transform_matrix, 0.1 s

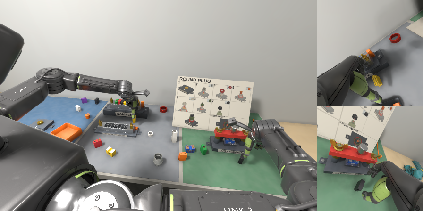R 547 -523 959, 0 0 -100, 97 -26 0, 50, tips 15 15 124, 24 79 125, 6 79 125, -10 40 66, -21 39 60. L 618 74 961, 0 -1 -100, -95 -32 0, 65, tips 15 10 124, 18 -95 127, 6 -44 79, -10 -41 66, -22 -39 60. Base. Camera -27 -326 1463, 79 31 -52, 37 -93 2
right matrix: 0.258 0.966 -0.003 0.547 0.966 -0.258 -0.003 -0.523 -0.004 -0.002 -1.000 0.959; gripper: 0.050; thumb: 0.015 0.015 0.124; index: 0.024 0.079 0.125; middle: 0.006 0.079 0.125; ring: -0.010 0.040 0.066; little: -0.021 0.039 0.060
left matrix: 0.320 -0.947 0.004 0.618 -0.947 -0.320 -0.006 0.074 0.007 -0.002 -1.000 0.961; gripper: 0.065; thumb: 0.015 0.010 0.124; index: 0.018 -0.095 0.127; middle: 0.006 -0.044 0.079; ring: -0.010 -0.041 0.066; little: -0.022 -0.039 0.060
base: 0.000 0.000 0.000

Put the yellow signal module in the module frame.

right matrix: 0.258 0.966 -0.004 0.548 0.966 -0.258 -0.004 -0.523 -0.004 -0.003 -1.000 0.959; thumb: 0.014 0.015 0.124; ring: -0.010 0.041 0.066
left matrix: 0.325 -0.946 0.008 0.620 -0.946 -0.325 -0.004 0.077 0.007 -0.006 -1.000 0.962; gripper: 0.073; thumb: 0.015 0.013 0.123; index: 0.015 -0.110 0.122; middle: 0.006 -0.044 0.075; ring: -0.010 -0.041 0.065; little: -0.021 -0.039 0.060
